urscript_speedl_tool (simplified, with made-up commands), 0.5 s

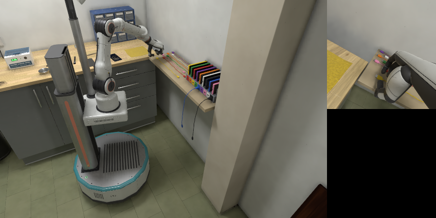R -74 800 1782, -2 99 16, 89 -5 45, 14, tips 24 42 155, 25 92 157, 9 62 105, -14 57 94, -30 55 85. Base. Camera 1728, -1 61 79, 100 1 0

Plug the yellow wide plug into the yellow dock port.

speedl(in_tool([-0.012, 0.012, 0.016, 0.00, 0.00, 0.00]), a=5)
rq_move(235)
set_thumb([0.000, 0.006, -0.002])
set_index([0.000, -0.008, -0.002])
set_middle([0.000, 0.000, -0.005])
set_ring([0.000, 0.000, -0.002])
set_little([0.000, 0.000, 0.000])
set_base([0.000, 0.000, 0.000])
